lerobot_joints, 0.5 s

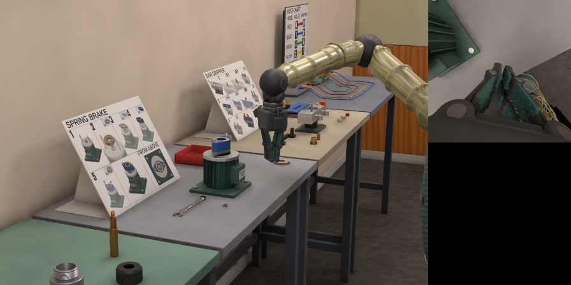R joints 130 51 60 117 -68 -81 -62, 639 -219 99, 0 0 -100, -87 -50 0, 6. Torso joints 490. Camera 414 1889 680, 18 -95 -25, -98 -19 0
{"j1.pos": 129.5, "j2.pos": 50.7, "j3.pos": 59.6, "j4.pos": 116.7, "j5.pos": -67.7, "j6.pos": -81.3, "j7.pos": -62.3, "grip.pos": 5, "t1.pos": 490.2}

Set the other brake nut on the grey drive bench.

{"j1.pos": 125.7, "j2.pos": 50.7, "j3.pos": 56.0, "j4.pos": 118.9, "j5.pos": -73.3, "j6.pos": -75.3, "j7.pos": -55.4, "grip.pos": 0, "t1.pos": 489.8}
